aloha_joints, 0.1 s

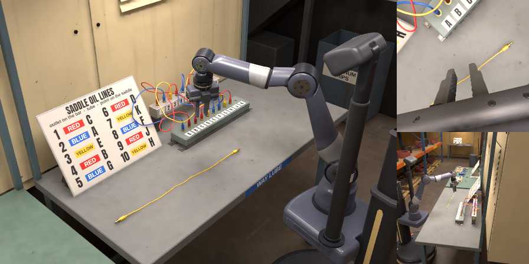R joints -40 33 46 -6 97 55, 477 318 1059, 12 -4 -99, -29 -96 1, 23. Torso joints 368. Base. Camera -729 1206 1937, 68 -49 -54, -59 -81 0
[-0.695, 0.575, 0.800, -0.107, 1.700, 0.967, 0.21, 0.368, 0.000, 0.000, 0.000]

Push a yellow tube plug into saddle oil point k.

[-0.754, 0.664, 0.699, 0.009, 1.778, 1.203, 0.21, 0.368, 0.000, 0.000, 0.000]
